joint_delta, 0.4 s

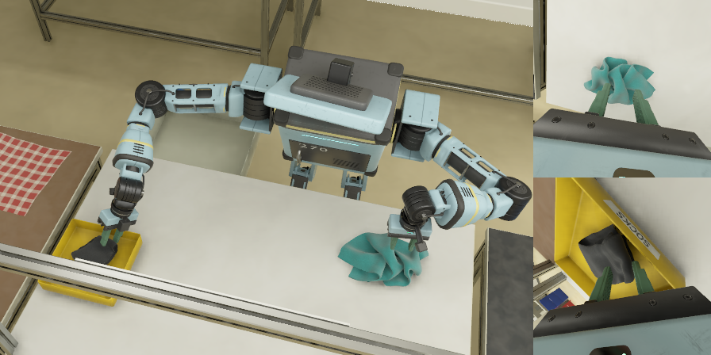R joints 124 82 -115 92 -116 54 -31, 514 -618 874, 40 -30 -87, -69 52 -50, 36. L joints 114 58 -70 123 99 -105 74, 409 263 1032, 1 -1 -100, 14 -99 1, 40. Torso joints 415. Base. Camera 1329 73 2446, -60 -14 -79, -24 97 1

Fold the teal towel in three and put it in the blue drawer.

R560553573582549654454503 B500500500
